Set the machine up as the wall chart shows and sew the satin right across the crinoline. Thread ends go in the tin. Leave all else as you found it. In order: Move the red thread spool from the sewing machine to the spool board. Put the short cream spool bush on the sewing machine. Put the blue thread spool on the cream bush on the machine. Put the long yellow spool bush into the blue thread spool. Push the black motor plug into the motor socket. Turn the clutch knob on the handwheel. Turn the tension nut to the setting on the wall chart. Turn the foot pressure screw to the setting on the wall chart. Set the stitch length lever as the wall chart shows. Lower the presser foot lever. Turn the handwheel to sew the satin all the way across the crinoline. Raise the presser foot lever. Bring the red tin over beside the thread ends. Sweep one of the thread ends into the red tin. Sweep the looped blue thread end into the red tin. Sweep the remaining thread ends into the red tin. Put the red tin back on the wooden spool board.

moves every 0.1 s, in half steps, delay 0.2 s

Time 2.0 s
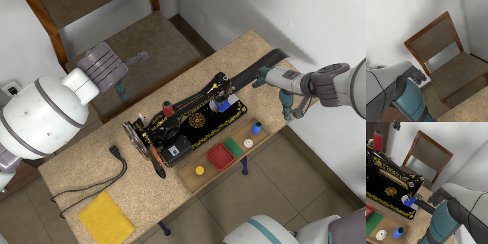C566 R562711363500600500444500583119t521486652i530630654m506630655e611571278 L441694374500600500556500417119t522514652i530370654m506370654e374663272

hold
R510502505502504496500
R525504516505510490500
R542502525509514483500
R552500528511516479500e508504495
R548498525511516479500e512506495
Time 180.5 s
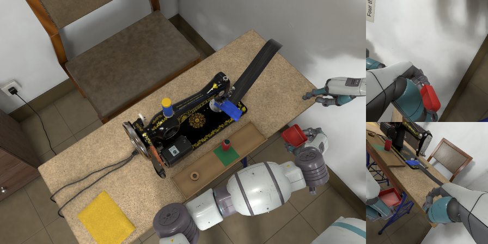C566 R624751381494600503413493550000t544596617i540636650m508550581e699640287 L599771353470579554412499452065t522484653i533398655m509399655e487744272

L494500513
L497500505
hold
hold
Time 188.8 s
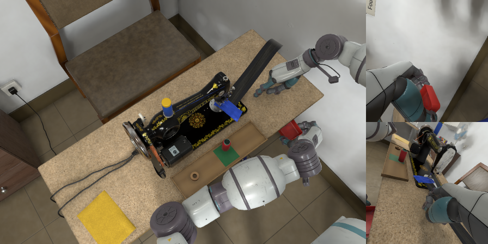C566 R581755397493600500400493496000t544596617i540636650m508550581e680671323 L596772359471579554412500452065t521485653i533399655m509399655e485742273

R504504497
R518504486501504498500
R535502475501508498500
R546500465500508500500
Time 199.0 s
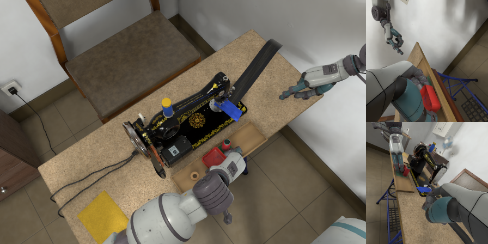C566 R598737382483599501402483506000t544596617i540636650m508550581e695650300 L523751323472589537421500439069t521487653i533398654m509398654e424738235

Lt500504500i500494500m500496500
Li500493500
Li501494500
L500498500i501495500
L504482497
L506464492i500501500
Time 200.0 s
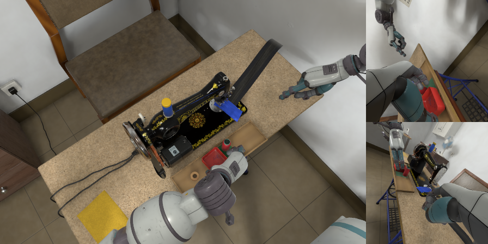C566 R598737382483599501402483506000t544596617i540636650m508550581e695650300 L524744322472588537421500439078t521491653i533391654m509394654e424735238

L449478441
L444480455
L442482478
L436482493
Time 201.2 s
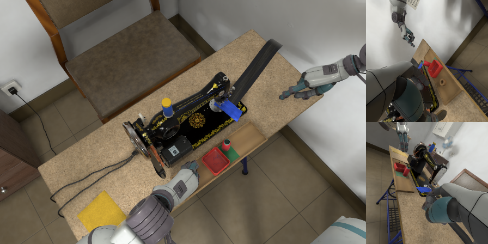C566 R598737382483599501402483506000t544596617i540636650m508550581e695650300 L484729304472588537420500439076t521490653i533393654m509394654e397717199

L472498489
L487498496
hold
hold
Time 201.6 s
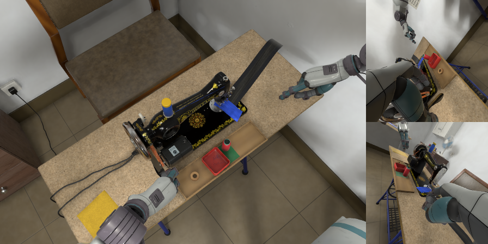C566 R598737382483599501402483506000t544596617i540636650m508550581e695650300 L471727299472588537420500439076t521490653i533393654m509394654e393710184

hold
hold
hold
hold
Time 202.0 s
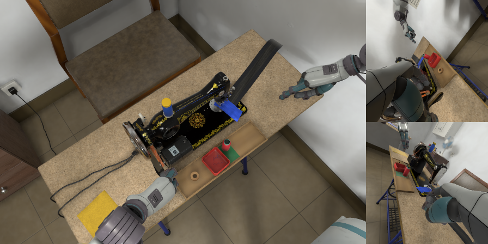C566 R598737382483599501402483506000t544596617i540636650m508550581e695650300 L471727299471588537421500439076t521490653i533393654m509394654e393709183

hold
hold
hold
hold
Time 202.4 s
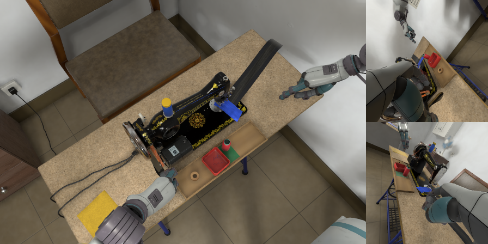C566 R598737382483599501402483506000t544596617i540636650m508550581e695650300 L471727299471588537421500439076t521490653i533393654m509394654e393709184

done
